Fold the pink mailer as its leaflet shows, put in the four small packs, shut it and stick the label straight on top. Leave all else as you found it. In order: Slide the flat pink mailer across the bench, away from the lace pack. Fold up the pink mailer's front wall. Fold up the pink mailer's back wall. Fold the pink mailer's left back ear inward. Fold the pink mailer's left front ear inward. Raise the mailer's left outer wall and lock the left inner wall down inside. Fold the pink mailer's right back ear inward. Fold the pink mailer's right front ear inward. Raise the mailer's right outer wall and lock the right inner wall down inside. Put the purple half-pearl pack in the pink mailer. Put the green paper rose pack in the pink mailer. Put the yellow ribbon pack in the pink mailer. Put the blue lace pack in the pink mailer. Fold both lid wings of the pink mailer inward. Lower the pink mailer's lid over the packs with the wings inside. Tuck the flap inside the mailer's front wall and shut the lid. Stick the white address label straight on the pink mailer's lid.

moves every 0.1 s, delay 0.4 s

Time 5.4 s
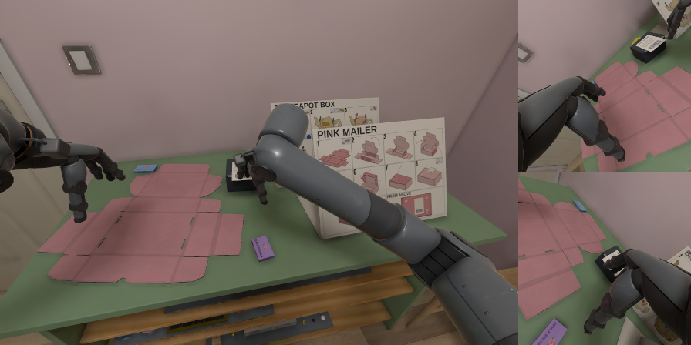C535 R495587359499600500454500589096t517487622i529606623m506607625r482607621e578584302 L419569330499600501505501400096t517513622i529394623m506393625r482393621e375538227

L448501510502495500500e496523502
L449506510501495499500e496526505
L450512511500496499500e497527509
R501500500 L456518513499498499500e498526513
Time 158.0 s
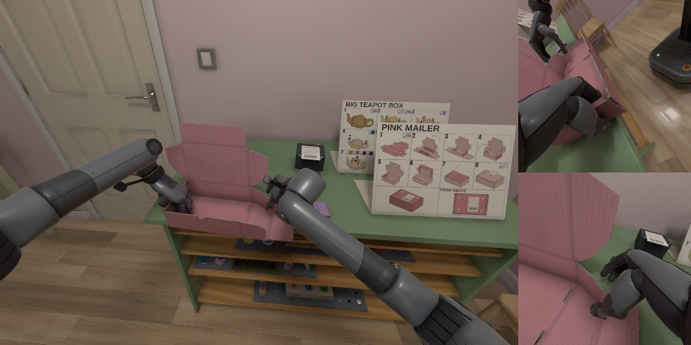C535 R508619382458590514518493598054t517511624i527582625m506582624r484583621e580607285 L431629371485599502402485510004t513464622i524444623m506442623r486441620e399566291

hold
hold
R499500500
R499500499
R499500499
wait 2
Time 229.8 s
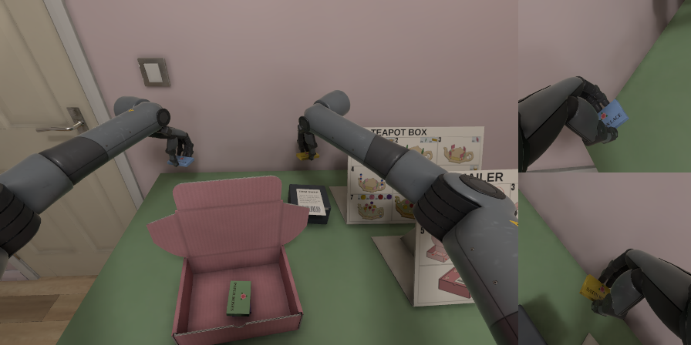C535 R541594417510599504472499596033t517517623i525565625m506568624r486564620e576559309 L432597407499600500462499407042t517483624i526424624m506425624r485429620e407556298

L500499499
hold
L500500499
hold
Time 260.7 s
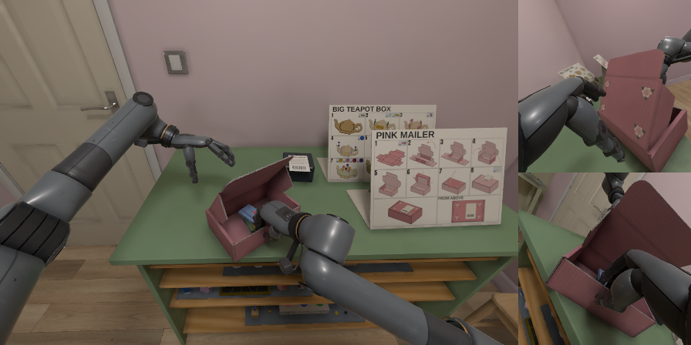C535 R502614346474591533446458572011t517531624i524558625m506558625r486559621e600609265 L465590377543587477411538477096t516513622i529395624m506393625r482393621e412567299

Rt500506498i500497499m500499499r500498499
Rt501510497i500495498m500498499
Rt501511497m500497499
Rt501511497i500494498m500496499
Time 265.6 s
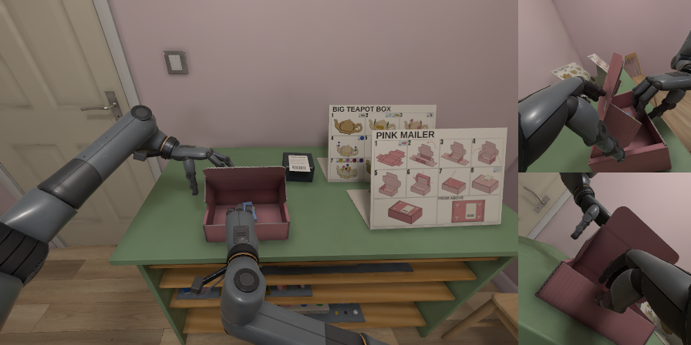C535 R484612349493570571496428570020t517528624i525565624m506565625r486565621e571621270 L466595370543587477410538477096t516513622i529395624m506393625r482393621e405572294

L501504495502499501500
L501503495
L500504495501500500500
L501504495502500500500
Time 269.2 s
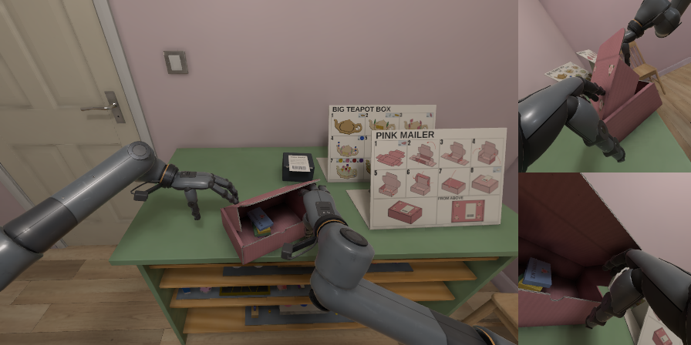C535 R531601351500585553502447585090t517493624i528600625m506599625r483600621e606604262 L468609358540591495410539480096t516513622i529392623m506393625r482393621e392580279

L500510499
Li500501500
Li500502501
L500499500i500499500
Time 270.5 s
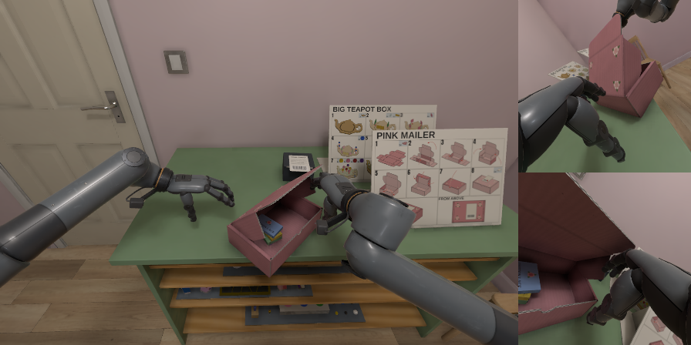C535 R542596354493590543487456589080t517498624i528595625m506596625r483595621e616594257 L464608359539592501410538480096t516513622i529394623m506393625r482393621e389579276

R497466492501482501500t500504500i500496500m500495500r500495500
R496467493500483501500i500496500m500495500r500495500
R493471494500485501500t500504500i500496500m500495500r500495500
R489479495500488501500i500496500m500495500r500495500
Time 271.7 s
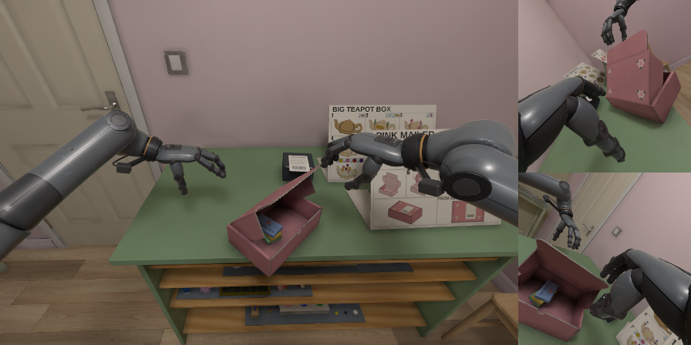C535 R543569348466588533438453563050t517511624i526579625m506577625r485576621e627560248 L460592368538592502410538477096t516513622i529394624m506393625r482393621e392573282

R488503502501499501500t500505500i499494500m500494500r500495500
R491506504t500505500i499494500m500494500r500495500
R493508505t499506500i499494500m500494500r500495500
R494508506t499506500i499494500m500494500r500495500
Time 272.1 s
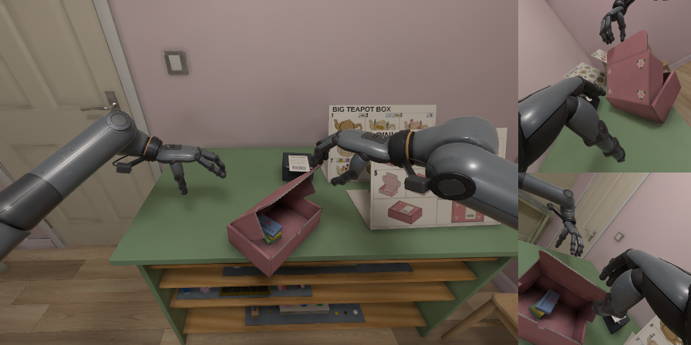C535 R536567348463587533437451560038t517516624i526573625m506570625r485570621e626560252 L460592368538592502410538477096t516513622i529394624m506393625r482393621e392573282

R494509506t500506500i499494500m500494500r500495500
R494509505t500506500i499494500m500494500r500495500
R494509505t500506500i499494500m500494500r500495500
R495509506t500506500i499493500m500494500r500495500
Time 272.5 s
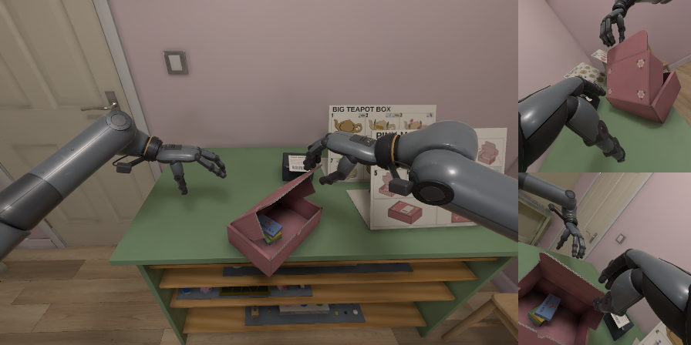C535 R531569350463586534437450559025t517522624i525565625m506562625r486564621e625562256 L460592368538592503410538477096t516513622i529394624m506393625r482393621e392573282

R496507504t500506499i499493499m500500499r500494500
Rt500507499m500501499
Rt500506500
Rt500501500m500499500r500497500
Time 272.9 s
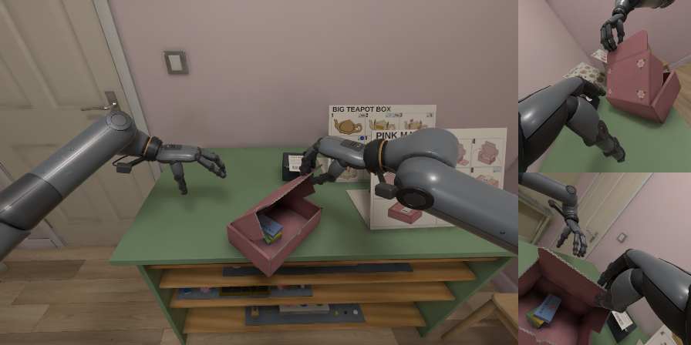C535 R529573352462586534437450559010t517530624i524558625m506555625r486558621e624566260 L460592368538592503410538477096t516513622i529394624m506393625r482393621e392573282

R500500500t501505498i500496498m500498499r500495499
Rt501509497i499493498m500497499r500497499
Rt502511496i499493497m500497499r500497499
Rt501512496i499493497m500497499
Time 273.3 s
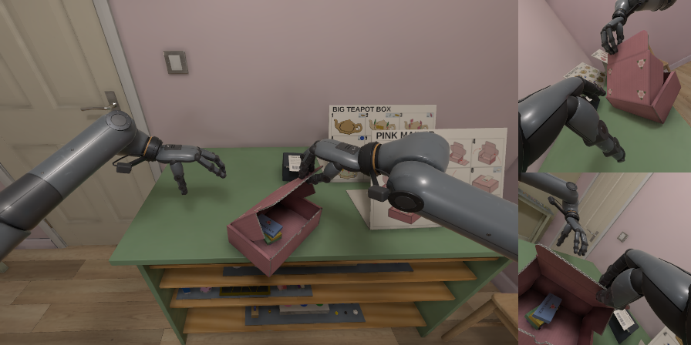C535 R528575353462586534437449559002t516535624i524553625m506554624r487552621e623568261 L460592368538592502410538477096t516513622i529394624m506393625r482393621e392573282

R500500500m500497499
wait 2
R494501499499504500500e499502503
R484502499499511500500e494512512
R477502498500515500500
R476501498500516500500
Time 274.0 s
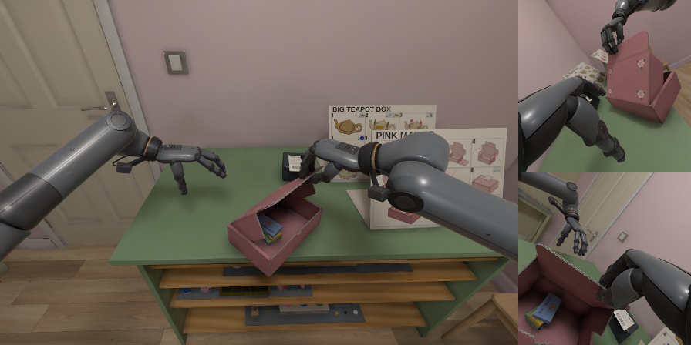C535 R528575353462586534437449559000t517536623i524551624m506552624r487550622e623568262 L460592368538592502410538477096t516513622i529394624m506393625r482393621e392573282

R476501499501517500500
R475502498501517501500
R474503498501517501500
R474503498501516500500
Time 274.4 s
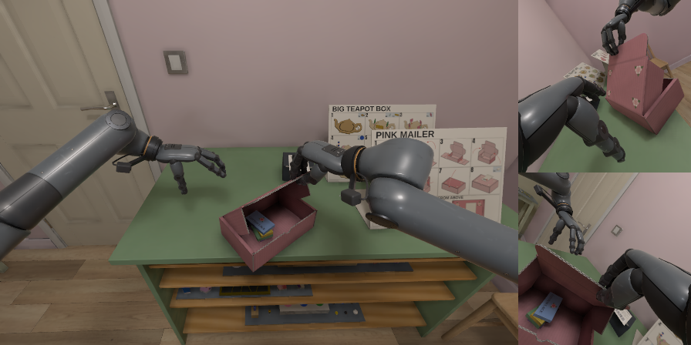C535 R521575353469587539447450569000t516536623i524551624m506552624r487551622e620573267 L460592368538592503410538477096t516513622i529394624m506393625r482393621e392573282

R474504497501516500500
R474506496502515501500
R476508495503514501500
R479510493504513500500
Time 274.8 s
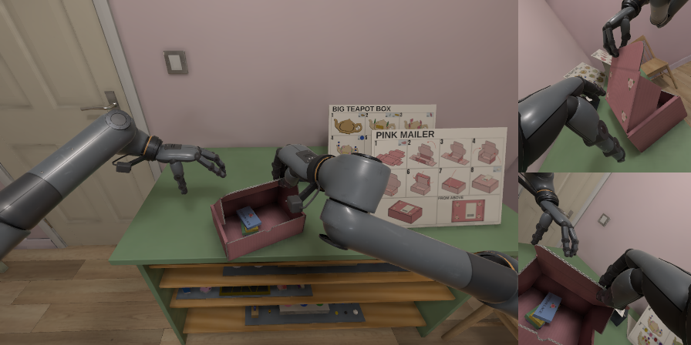C535 R510576352479586547467449579000t516536623i524551624m506552624r487551622e608584280 L460592368538592503410538477096t516513622i529394624m506393625r482393621e392573282

R484514490505509501500e479507509
R490519487507506501500e491508500
R496516489506503501500
Rt503512496i500494498r500496498
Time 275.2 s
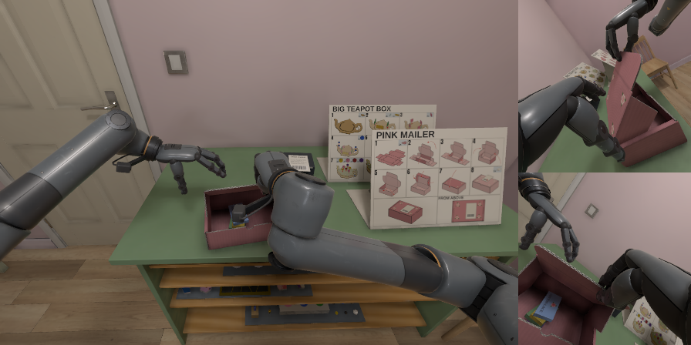C535 R501578351489584553484446583000t516536623i524551624m506552624r487551622e592589292 L460592368538592502410538477096t516513622i529394624m506393625r482393621e392573282

hold
hold
R501514494505500500500 L508514491494502498500e501503500
R502526487511501501500 L515527483489504497500
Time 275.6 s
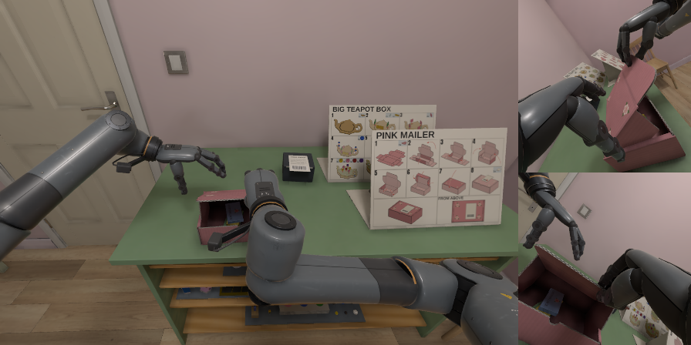C535 R496585346493578562494438578000t516535623i524551624m506552624r487551622e587593293 L460592368538592503410538477096t516513622i529394624m506393625r482393621e392573282

R503530486513501501500 L512530482
R503532487513500501500 L506528483500499500500
R502533489512500501500e508510486 L501526486504498501500
R501532492511500501500t501512496r500498499e505508490 L500524489505498501500
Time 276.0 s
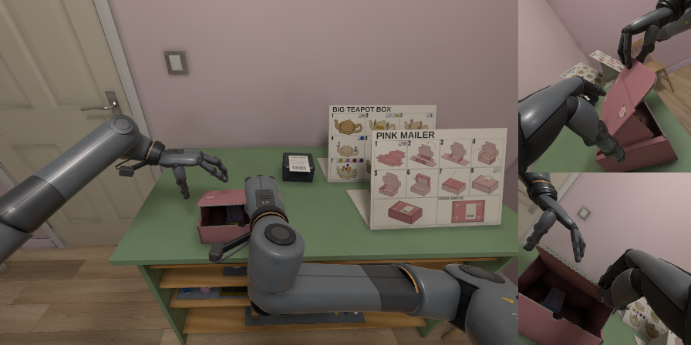C535 R496589344493575566494434574000t517535623i524551624m506552624r487550621e588594292 L462597365540592496411538476096t516513622i529394624m506393625r482393621e392573282

R501530495510500501500e502508491 L500522494505498501500
R501526497508500501500e500508493 L501519496504498501500
R500517498 L500517498503499501500
L500514499502499501500
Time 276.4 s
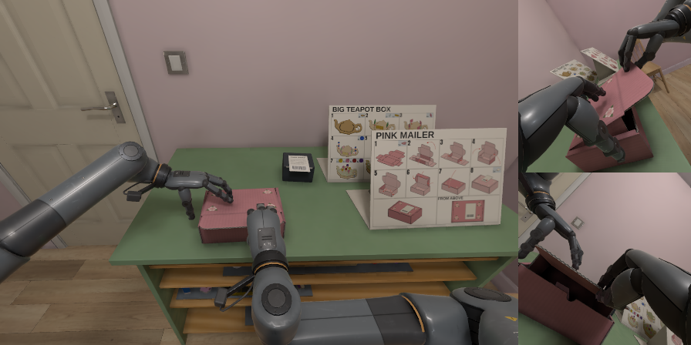C535 R497601340493560580496420560000t517535623i524551624m506552624r487550621e592599285 L465609358540592497411538476096t516513622i529394624m506393625r482393621e390579277

L500508499
R500500500500500500500 L500505499
Lm500503501
Lm500504501
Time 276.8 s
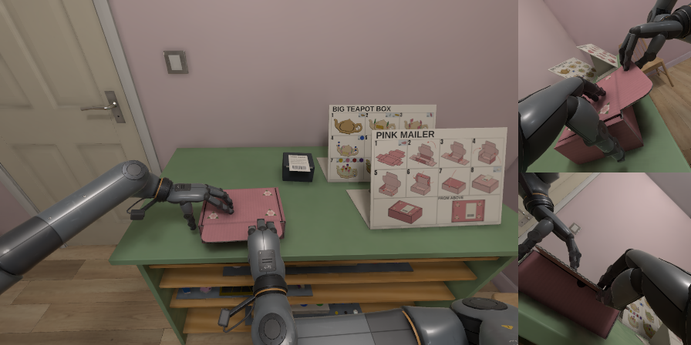C535 R497609339493552585496414551001t517534623i524551624m506552624r487550621e592602282 L465616356539592503411538476096t516513622i529394624m506392625r482393621e387582272

Rt501510497i500496498m500498499r500499499 Lm500505501
R501503497496501500500t500503500i500499500m500499500r500499500 L500505500
R501506493493502500500t500499500i500501500m500501500r500501500 Lm500505501
R501509493490501500500t500499500i500501500m500501500r500501500 Lm500506501r500501500
R501512495486500499500t500499499i500500499m500500499r500501499 L499505501m500507502
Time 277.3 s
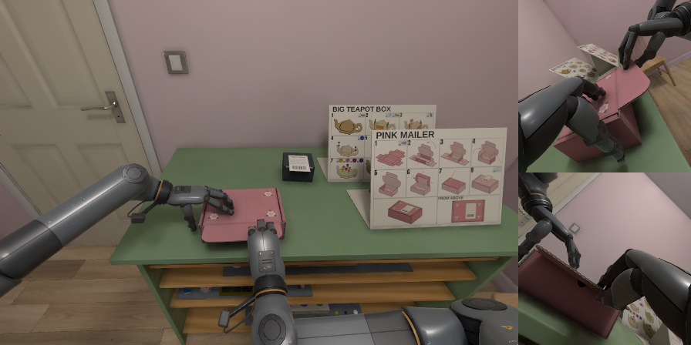C535 R497610339493551586496414551000t517535623i524551624m506552624r487550621e592602282 L465617356539592504411539476096t516513622i529394623m506390624r482393621e387583271

R501515497484500499500t500500499i500500499m500499498r500501499 Lm500508502
R501518498483501499500t500498499i501506499m500502498r500503498e499502498
R500519501481501499500t501492499i502516500m500509498r499515499 Lm500509502
R500517505480500499500t501486499i502519498m500510497r498518500 Lm500510502
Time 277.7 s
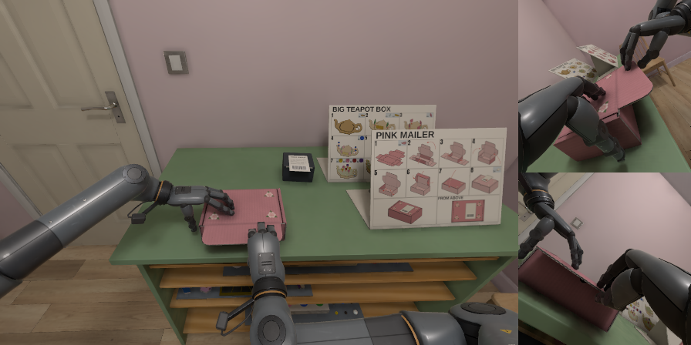C535 R498612337494558581497419558008t517531624i524555625m506556626r487553622e592604281 L465617356540592504411539476096t516513622i529393623m506390624r482392621e387583272

R500515507480500499500t500484500i502518499m500512496r498519501 Lr500501500
R500513508481500498500t500483500i502518499m500517497r498518500 Li500502501m500511502
R500509505484500498500t500483500i502520500m500519499r499514501e497498506
R500504500487500499500t500485501i502522500m500517502r498517500 Lm500511503r500499500
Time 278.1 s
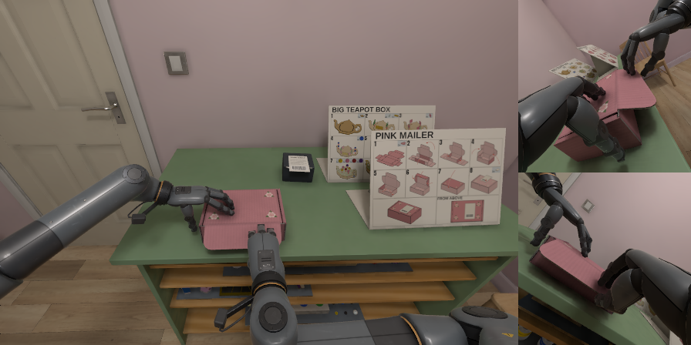C535 R498616335495573568496432573018t516528624i525560625m506566626r487556620e591605281 L465617357540592504411540476096t516513622i529393623m506390624r482393621e387583272

R499491493490499499500t500486500i503527497m500512502r498519500
R498480489493500499500t500487498i503528493m500511501r498517499
R495475496495501499500t500491498i502519493m500510501 Lm500511502
R492475506495502500500i500500501r499506500e481495517
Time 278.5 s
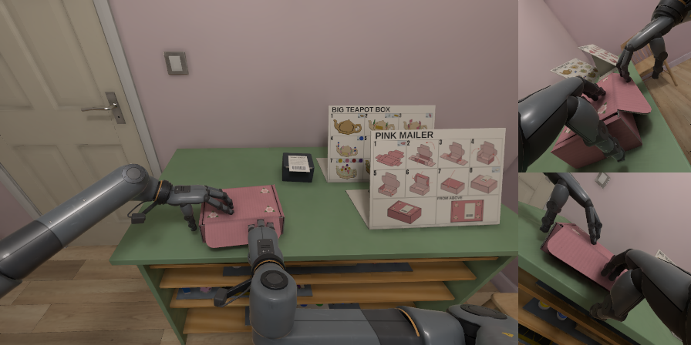C535 R498621336496589545495455589064t517506623i527586624m506588622r484583621e590605282 L464617357540592505412540475096t516513622i529394623m506391624r482394621e387583272

R491481515495502500500i499492504e481493517
R491487520495502499500i499490505r500502500e483493515
R494494514
Lm500511502
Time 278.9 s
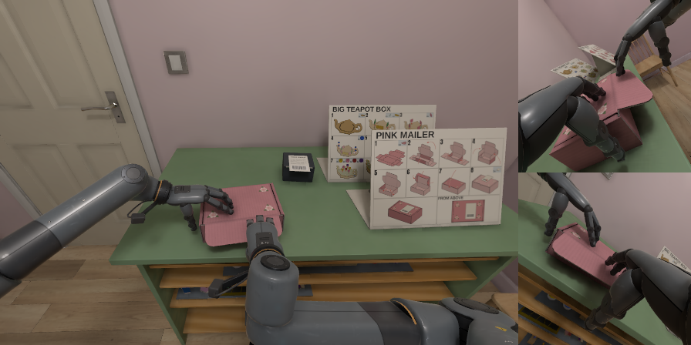C535 R497614332497594535495465594096t517489622i530616618m506604624r482603621e586605284 L464617357540591505412540475096t516513622i529394624m506392624r482393621e387583271

Li500499500m500512502
hold
hold
R500500501
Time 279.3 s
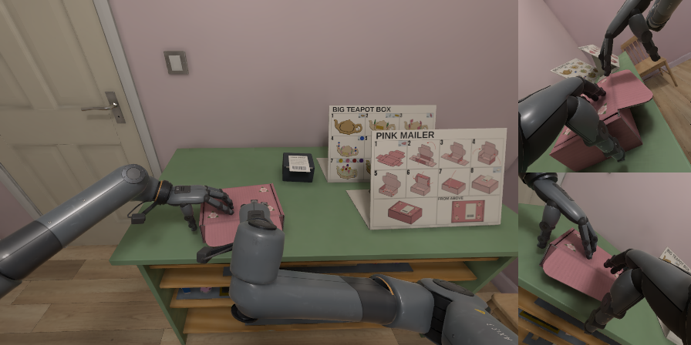C535 R493608338498596529497471596096t517487622i529607623m506607625r482607621e579602290 L465617357540591505412540476096t516513622i529395624m506392624r482393621e387583271

R500500502 Lm500512502
R500501502
hold
hold
hold
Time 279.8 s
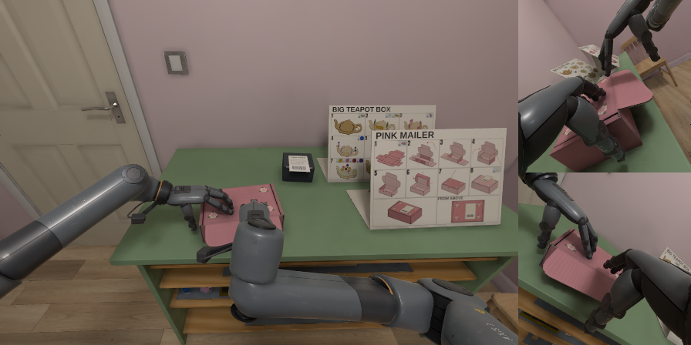C535 R493608338498596529497471596096t517487622i529606623m506607625r482607621e579602290 L465617357540591505412540476096t516513622i529395624m506392624r482393621e387583271

R495493516508499501500 Li500498499m500513502
R489487530515498501500
R488490531517499500500
R490496526517501501500
R494509518513501501500 Li500496499
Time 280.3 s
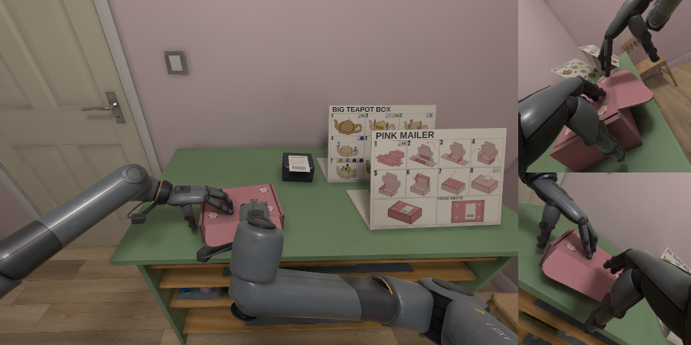C535 R493608338498596529497471596096t517487622i529606623m506607625r482607621e579602290 L465617357540591505412540476096t516513622i529395624m506392624r482393621e387583271

R497520511507500500500e503502498
R498523512503500500500e503501499 L500507497
R499520513 L501507495i500501500
R502509499497500500500 L501508493
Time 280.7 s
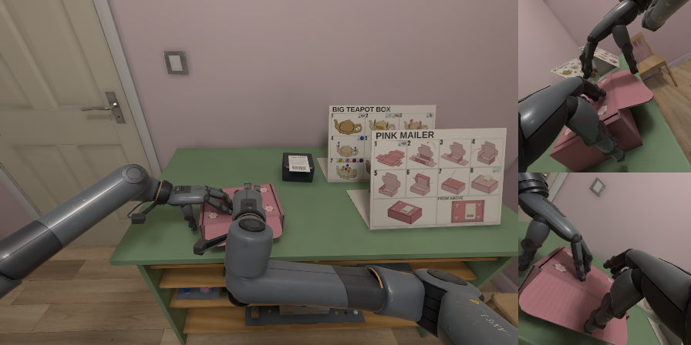C535 R489603351497586551497449586096t517487622i529606623m506607625r482607621e578599293 L465617357540591505412540476096t516513622i529396624m506393624r482393621e387583271

R506499483493499500500t502502501 L501508494
R509496478491496500500 L500508495
R510499481490494499500
R507508488493495499500
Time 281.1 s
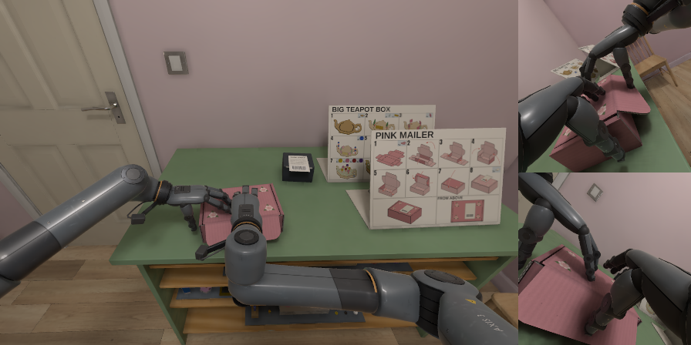C535 R487610356497582557498443582096t516486621i529606623m506607625r482607621e578600293 L465617357540591505412540475096t516513622i529392623m506393624r482393621e387583271

R502514495e507501495 L500507499
R500512498
hold
hold
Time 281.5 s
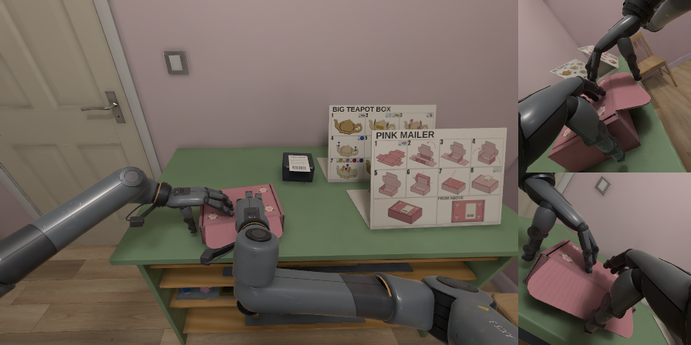C535 R491610347495589545492455589096t517487622i529606623m506607625r482607621e582601290 L465617355540591505412540475096t516513622i529394623m506393624r482393621e386583270

hold
L496491504e500489507
L493476512498500505500
L493473527499498508500m500506501
